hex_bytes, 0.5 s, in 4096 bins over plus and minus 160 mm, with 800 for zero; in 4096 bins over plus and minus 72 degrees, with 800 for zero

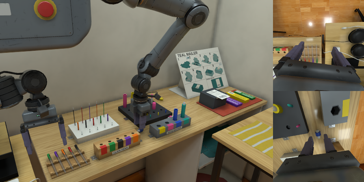R 27 576 917, 0 100 0, 55 0 -84, 37. L -275 454 588, 15 97 -19, -93 7 -37, 94. Base. Camera 624, 1 40 92, 100 -2 0

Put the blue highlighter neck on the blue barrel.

8047FB97C8008007D39C5800800800800800800000800800800
